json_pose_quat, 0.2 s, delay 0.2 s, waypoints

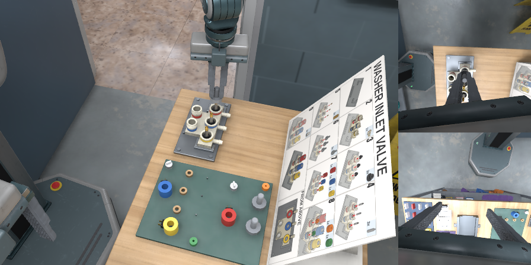R 475 -277 238, 0 0 -100, 0 100 0, 128. L 573 311 98, -1 0 -100, 96 29 -1, 13. Camera 777 -346 776, -23 59 -78, 93 36 0
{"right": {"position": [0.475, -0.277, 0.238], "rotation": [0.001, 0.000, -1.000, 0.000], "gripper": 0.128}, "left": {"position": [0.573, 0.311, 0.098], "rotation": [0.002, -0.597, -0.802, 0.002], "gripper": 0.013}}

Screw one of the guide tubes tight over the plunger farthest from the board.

{"left": {"position": [0.573, 0.310, 0.088], "rotation": [0.000, -0.600, -0.800, 0.002], "gripper": 0.000}}
